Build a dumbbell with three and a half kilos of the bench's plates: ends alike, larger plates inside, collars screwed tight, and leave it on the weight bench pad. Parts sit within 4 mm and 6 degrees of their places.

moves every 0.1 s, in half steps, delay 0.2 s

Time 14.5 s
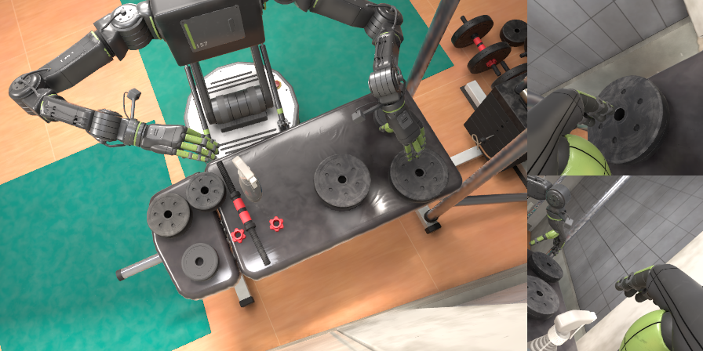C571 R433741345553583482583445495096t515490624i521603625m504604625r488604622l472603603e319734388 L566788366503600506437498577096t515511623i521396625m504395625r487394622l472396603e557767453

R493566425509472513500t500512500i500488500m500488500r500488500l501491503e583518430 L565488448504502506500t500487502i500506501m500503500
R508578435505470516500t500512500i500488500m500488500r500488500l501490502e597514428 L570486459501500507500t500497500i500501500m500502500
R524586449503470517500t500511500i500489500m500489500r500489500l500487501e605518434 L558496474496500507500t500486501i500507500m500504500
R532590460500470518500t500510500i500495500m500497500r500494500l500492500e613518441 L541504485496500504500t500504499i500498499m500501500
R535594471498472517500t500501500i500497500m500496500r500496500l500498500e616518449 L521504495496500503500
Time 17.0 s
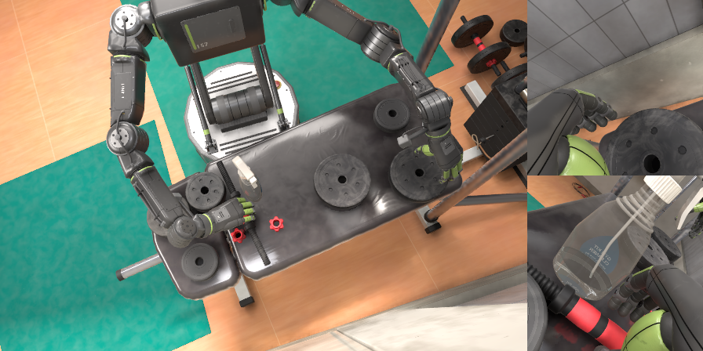C571 R450807322521597512583476550042t515518624i521575625m504575625r488576622l473578610e378755363 L587787349493599508438489578086t515504624i521403625m504403625r488402622l472402606e552761434

R499506506
hold
hold
R496506507500500500500t500505500i500496500m500495500r500495500l500497500
hold
Ri500496500m500495500r500495500l500496500
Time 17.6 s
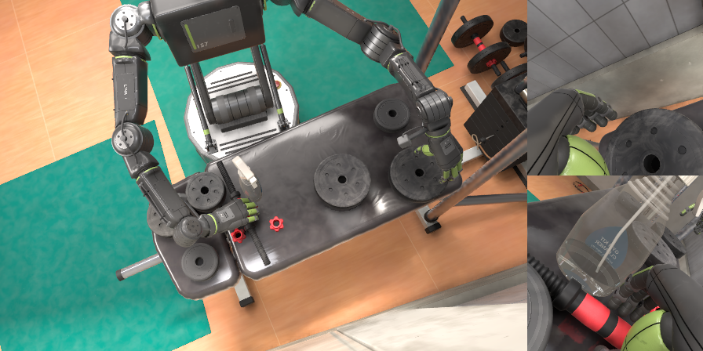C571 R451811323521597512583476550042t515518624i521575625m504575625r488576622l473578610e380758363 L587787349493599508438489578086t515504624i521403625m504403625r488402622l472402606e552761434

Rt500504500i500496500m500495500r500495500l500496500
Rt500504500i500496500m500495500r500495500l500496500
Rt500504500i500496500m500495500r500495500l500496500
Rt500504500i500501500m500500499r500495500l500495500
Rt500504500m500502500r500495500l500495500
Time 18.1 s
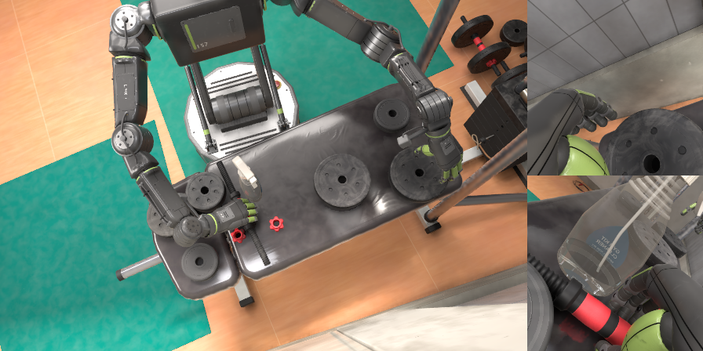C571 R451811323520597512583476550029t515524624i521569625m504567626r488567622l473571610e379758363 L587787349493599508438489578086t515504624i521403625m504403625r488402622l472402606e552761434

Rt500507498i500497499m500497499l500494500
Rt502524492i500486497m500492498r500496498
Rt504538483i499478493m500487496r501493498
R497500505t505541479i499478492m500488495r501493497
Rt504541480i499477492m501487495l500499500
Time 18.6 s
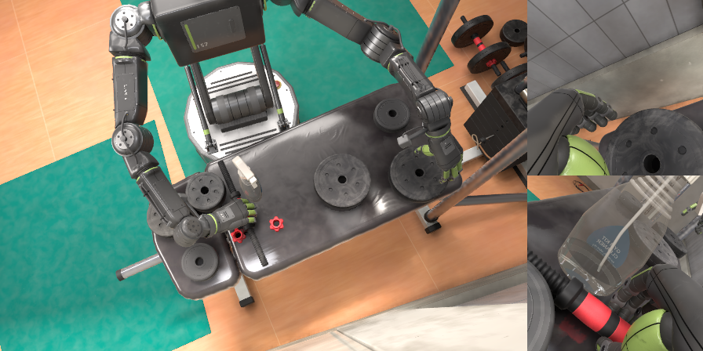C571 R451812323520597512583476550022t516528624i521566625m504565625r487563622l472564610e379758363 L587787349493599508438489578086t515504624i521403625m504403625r488402622l472402606e552761434

hold
Ri500476491
hold
hold
hold
hold
